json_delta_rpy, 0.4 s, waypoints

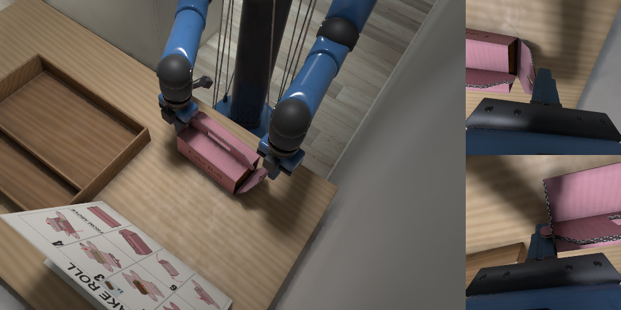R 389 -220 934, 0 0 -100, 58 81 0, 0. L 522 34 980, 4 4 -100, 58 81 6, 0. Base. Camera 883 -102 1722, -47 4 -88, -7 99 8

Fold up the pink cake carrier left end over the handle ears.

{"right": {"position": {"x": 1.7, "y": 0.6, "z": 0.1}, "rotation": {"roll": -0.3, "pitch": -0.1, "yaw": 0.0}}, "left": {"position": {"x": -19.4, "y": -26.3, "z": 2.3}, "rotation": {"roll": -0.4, "pitch": 1.0, "yaw": 0.3}}}
